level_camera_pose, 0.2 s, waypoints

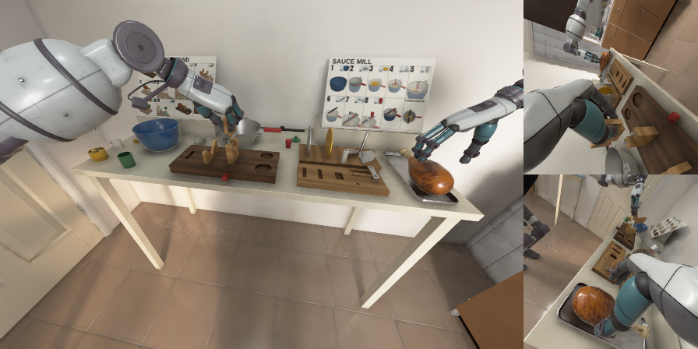R 550 270 458, 0 100 1, -99 0 16, 99, tips 22 -2 153, 33 117 154, 9 118 155. L -109 195 527, 12 79 60, -98 1 18, 7, tips 21 -43 153, 33 -70 155, 9 -71 155. Base. Head 0 36. Camera 393, 0 59 80, 100 0 0
R638568364500600501401500516099t500500500i500500500m500500500 L473549382512579560402501518007t500500500i500500500m500500500 B500500500 E500500

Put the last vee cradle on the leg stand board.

L444547389512579560402501519000t502485495i498509497m499508497
